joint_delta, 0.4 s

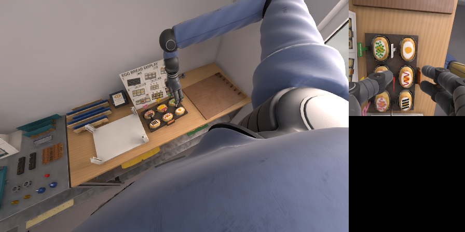R joints 95 54 -111 125 -77 -4 -20, 562 -309 210, -9 -2 -100, -100 1 9, 49, tips 0 -36 177, 15 36 179, -15 35 178. Torso joints 921. Base. Head -31 60. Camera 114 -42 870, 43 -25 -87, -51 -86 0

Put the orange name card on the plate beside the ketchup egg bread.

R560500450483517532477501t500500500i500500500m500500500 B500500500
